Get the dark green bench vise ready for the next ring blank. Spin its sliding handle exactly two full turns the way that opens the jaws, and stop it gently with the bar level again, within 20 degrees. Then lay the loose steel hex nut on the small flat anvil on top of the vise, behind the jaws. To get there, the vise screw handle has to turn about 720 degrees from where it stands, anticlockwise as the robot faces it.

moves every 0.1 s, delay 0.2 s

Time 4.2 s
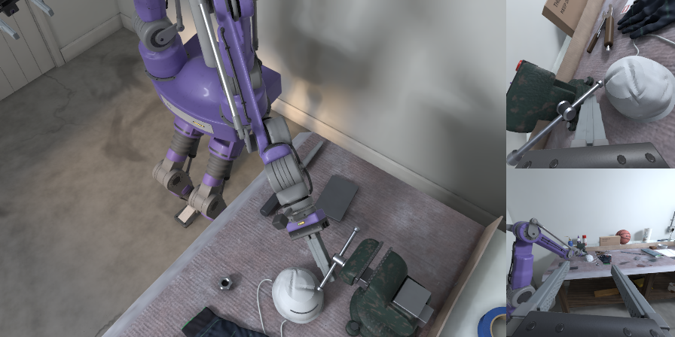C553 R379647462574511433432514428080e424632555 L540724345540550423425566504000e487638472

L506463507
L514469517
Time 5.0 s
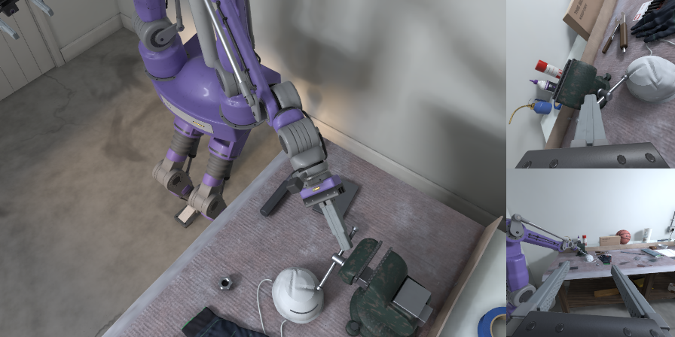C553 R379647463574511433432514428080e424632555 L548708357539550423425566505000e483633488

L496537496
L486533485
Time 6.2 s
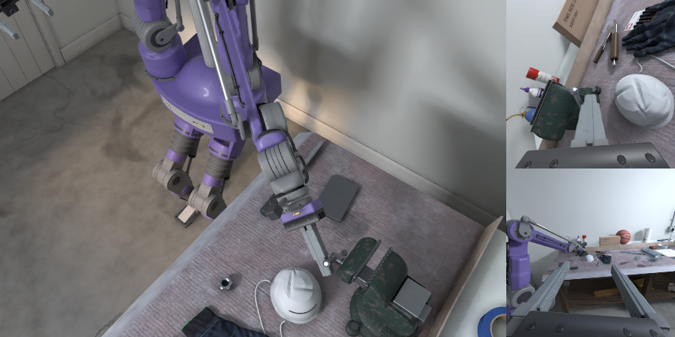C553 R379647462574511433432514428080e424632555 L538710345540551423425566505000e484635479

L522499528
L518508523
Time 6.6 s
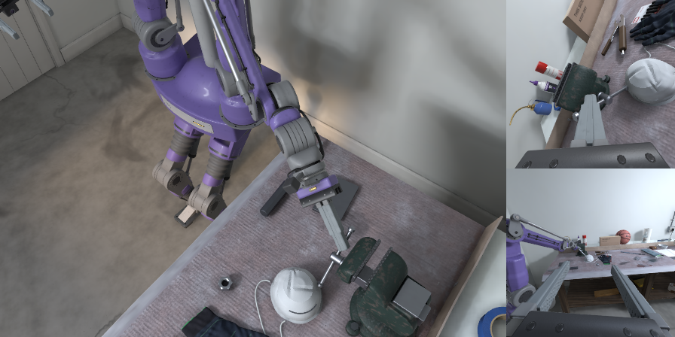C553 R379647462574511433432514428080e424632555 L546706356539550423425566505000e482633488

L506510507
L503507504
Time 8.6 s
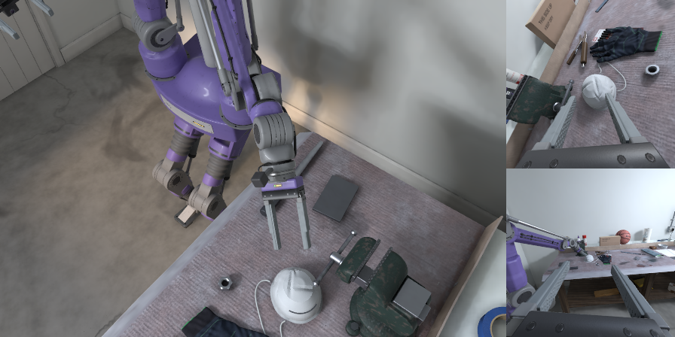C553 R379647462574511433432514428080e424632555 L517712358513567427411541521056e480633495

L460511494506507515500
L461511495506506514500
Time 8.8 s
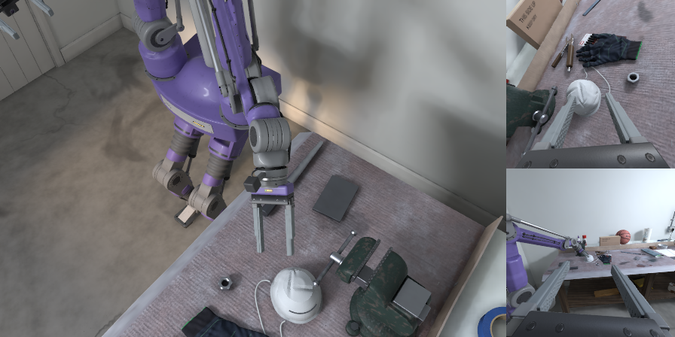C553 R379647462574511433432514428080e424632555 L508715357502572430409530528056e480633493

L462510495506506514500
L467508496505505512500
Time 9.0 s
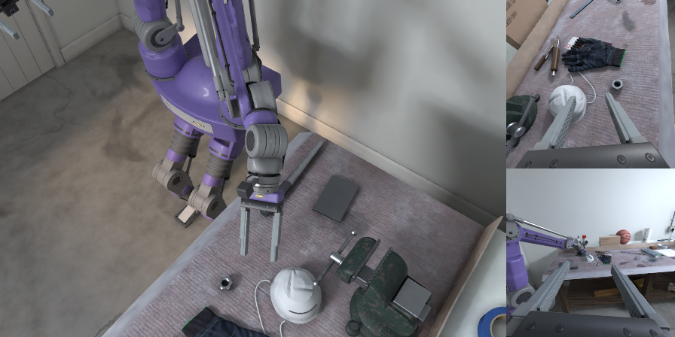C553 R379647462574511433432514428080e424632555 L500717356491574434407518533056e481633490

L475506497504504509500
L484504498502503505500
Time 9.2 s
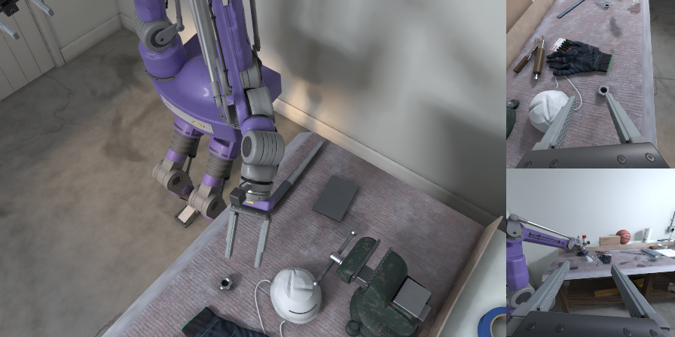C553 R379647462574511433432514428080e424632555 L491720355481576438408507538056e482634487

L493502499
hold
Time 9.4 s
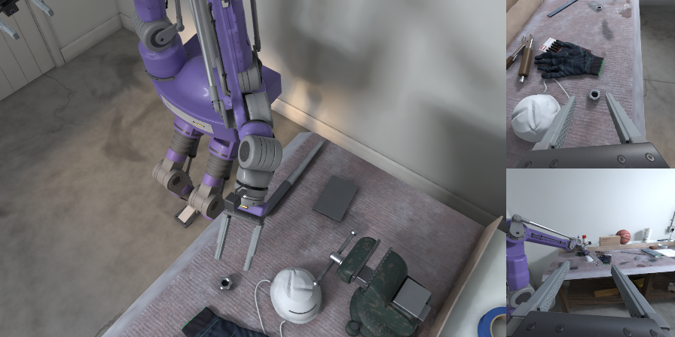C553 R379647462574511433432514428080e424632555 L487721354475576440408501540056e482634485

L500500500
hold
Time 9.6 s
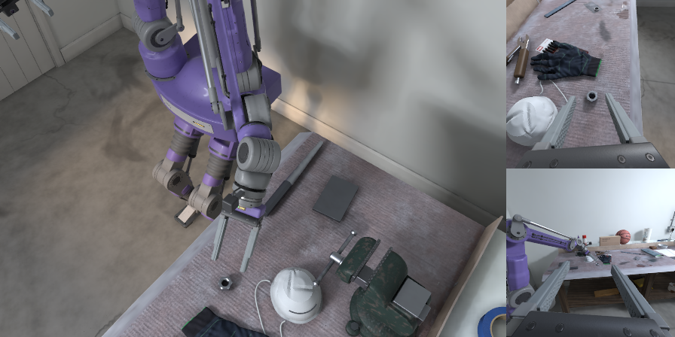C553 R379647462574511433432514428080e424632555 L486721354474576440409501541056e482634484

hold
L498512495
L496525491
L495529489
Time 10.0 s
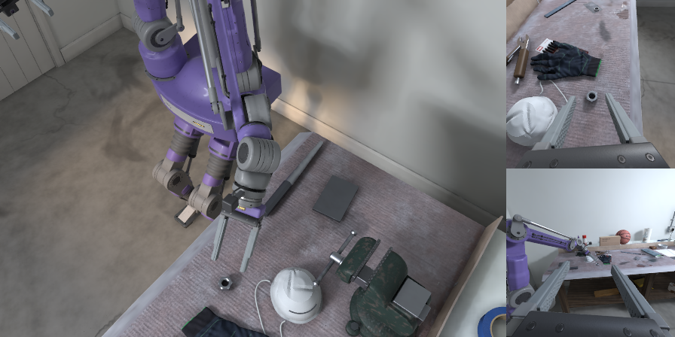C553 R379647462574511433432514428080e424632555 L485721354474576440409501541056e482634484

L495526490
L496520492
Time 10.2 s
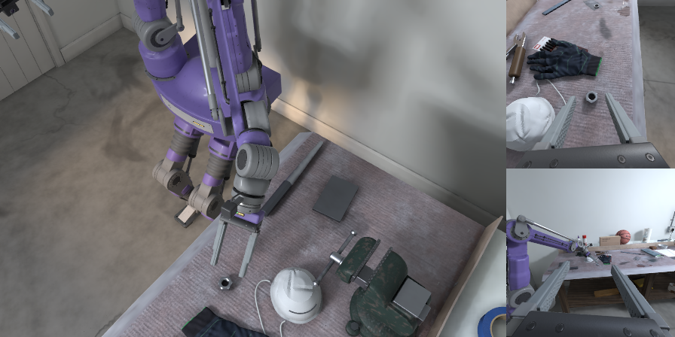C553 R379647463574511433432514428080e424632555 L485726352474576440409501541056e483635480

L497513495
L499507498
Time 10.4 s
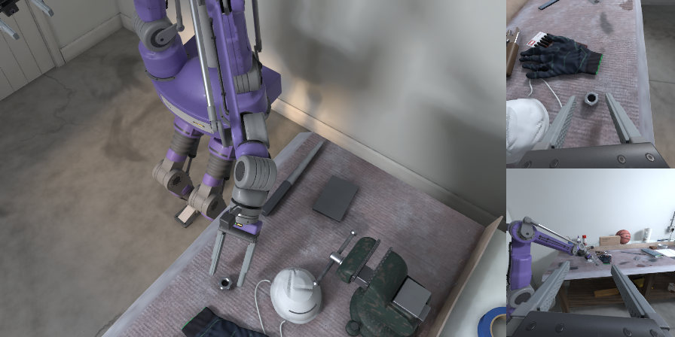C553 R379647462574511433432514428080e424632555 L483732350474576440409501541056e483637475

hold
L500500500
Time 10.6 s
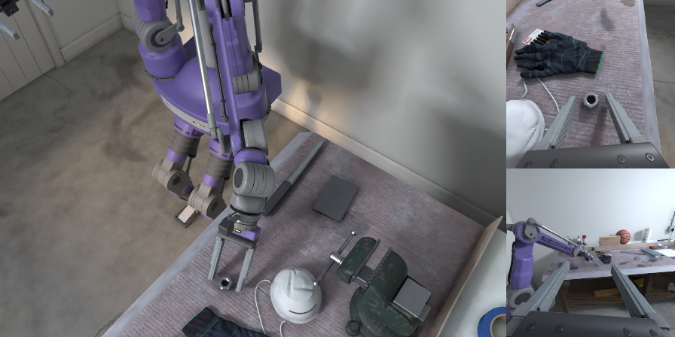C553 R379647462574511433432514428080e424632555 L483735348474576440409501541056e483638472

hold
L500500500500500501460
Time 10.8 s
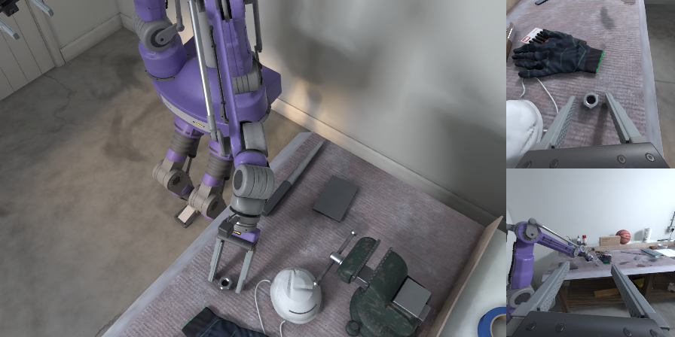C553 R379647462574511433432514428080e424632555 L483736348474576440409501541056e483638472

L500500500500500501460
L500500500500500500460
L500500500500500500460
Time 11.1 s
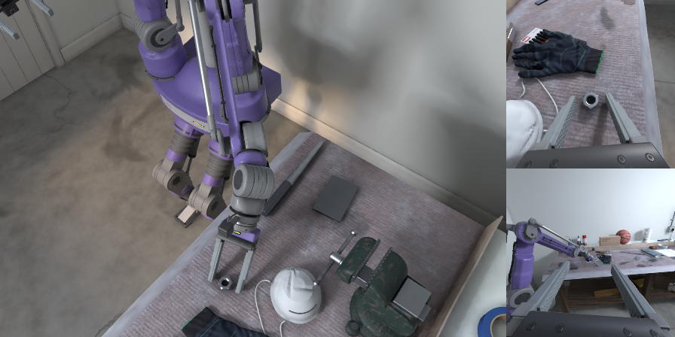C553 R379647462574511433432514428080e424632555 L483736348474576440409500541056e484638472

L500500500500500500461
hold
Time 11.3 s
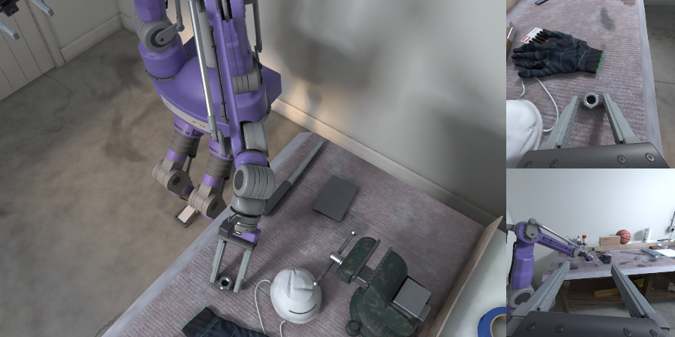C553 R379647462574511433432514428080e424632555 L483736348474576440409500541039e484638472

L500498500
L502489499
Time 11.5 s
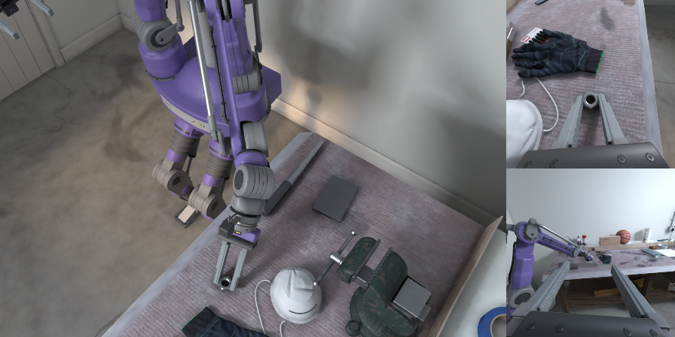C553 R379647462574511433432514428080e424632555 L483736348474576440409500541028e484638472

L506478499
L511467498500497500500
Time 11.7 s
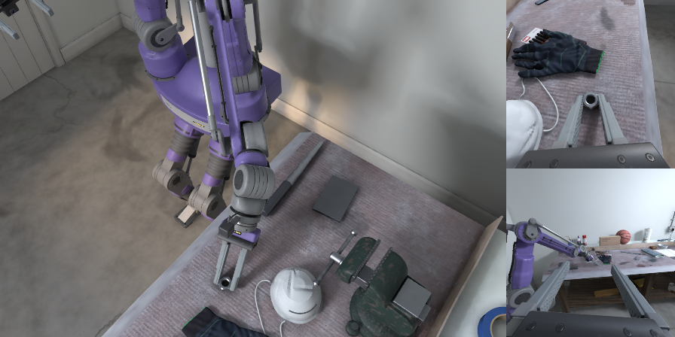C553 R379647462574511433432514428080e424632555 L483736348474576440409500541028e484638472

L516460496500493500500
L523458495499492500500
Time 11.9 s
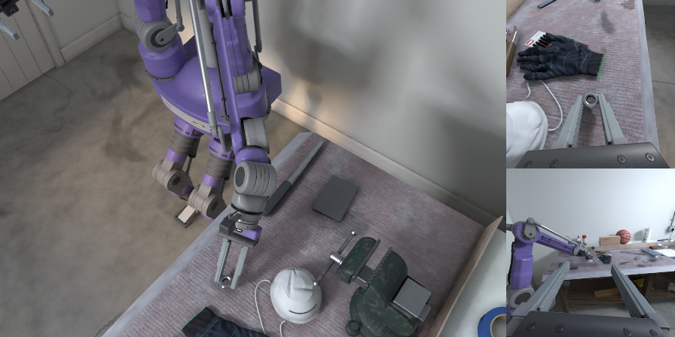C553 R379647462574511433432514428080e424632555 L484731348474576441409500541028e483637474

L529458494499491500500
L535460493499490500500
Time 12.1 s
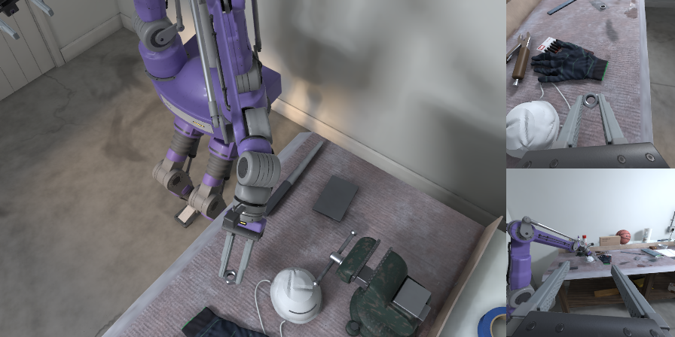C553 R379647462574511433432514428080e424632555 L487722347477576440407500536028e483636478

L539464493499490500500
L541467492499491500500
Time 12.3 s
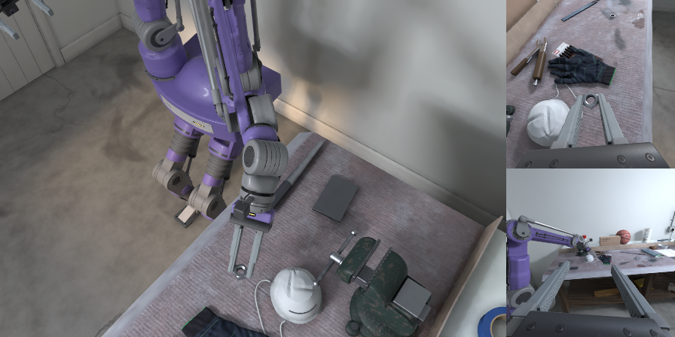C553 R379647462574511433432514428080e424632555 L494713346480576438405500530028e483635481

L543469492499491500500
L545471492499490500500
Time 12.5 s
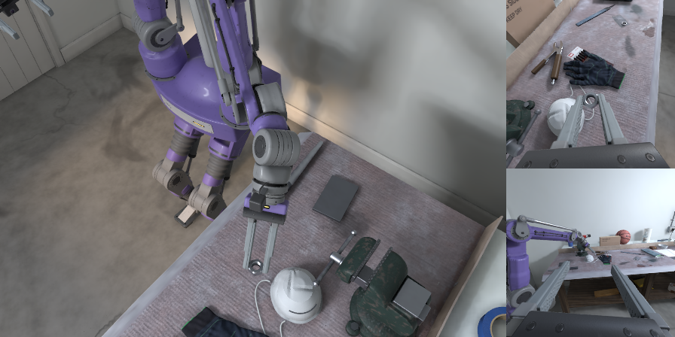C553 R379647462574511433432514428080e424632555 L502705344485576436403500523028e484635482

L546473491499490500500
L548476491499490500500
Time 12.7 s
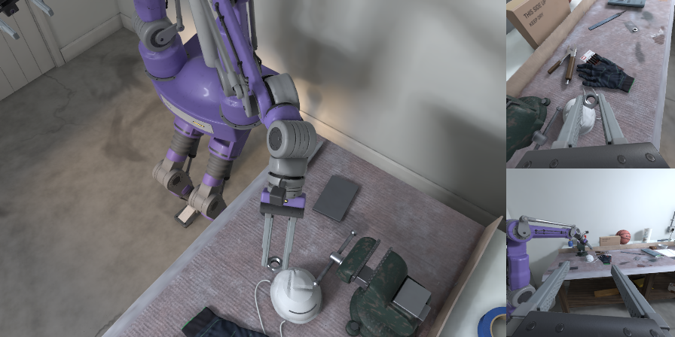C553 R379647462574511433432514428080e424632555 L512698343489575435401500516028e485635480

L550480491499491499500
L551484491499491499500
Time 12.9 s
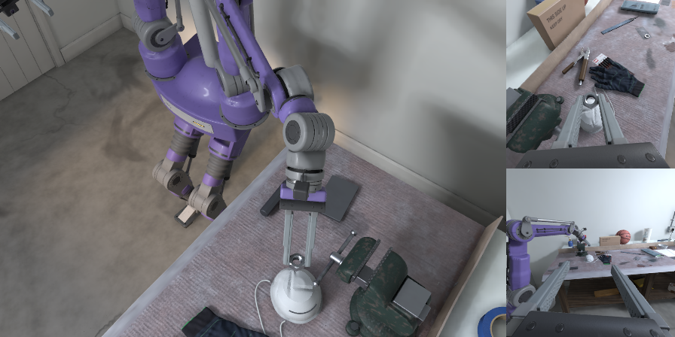C553 R379647462574511433432514428080e424632555 L522692341494575434400500508028e487635478

L552488491499490500500
L553493491499490500500
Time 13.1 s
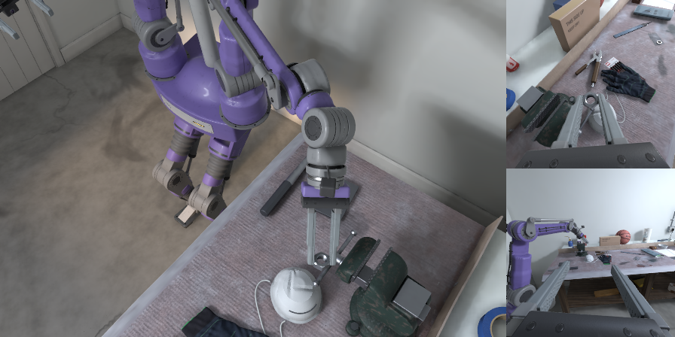C553 R379647462574511433432514428080e424632555 L533687339499575434400500502028e489637475

L553497490499490499500
L551504489499490499500
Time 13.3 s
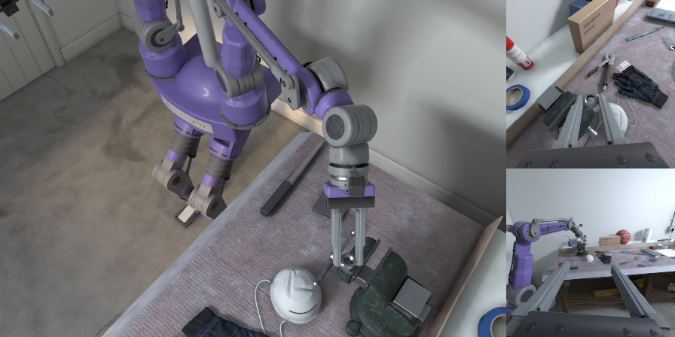C553 R379647462574511433432514428080e424632555 L544685337504574433400500494028e493638470

L547511488499491500500
L537519489499493500500
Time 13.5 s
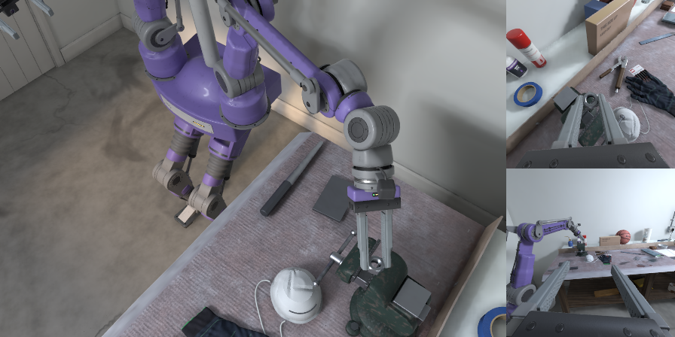C553 R379647462574511433432514428080e424632555 L556684335509574433401500487028e498641466

L526523490500495500500
L514521492
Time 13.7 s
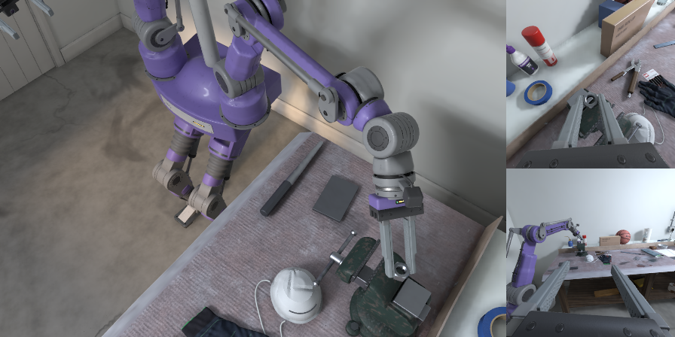C553 R379647462574511433432514428080e424632555 L567686332513574434402500480028e503644461

L505517494
L501510497
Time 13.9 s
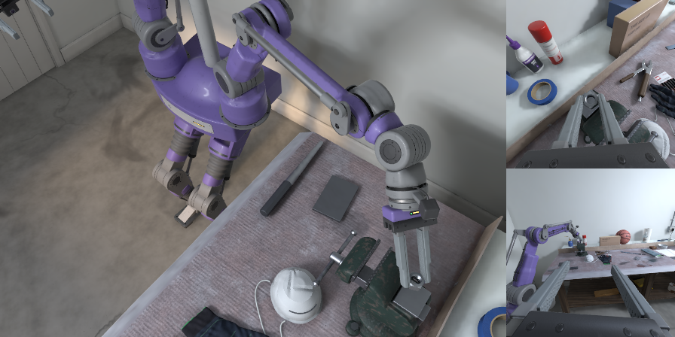C553 R379647462574511433432514428080e424632555 L573691330516574434403500476028e506646458

hold
hold
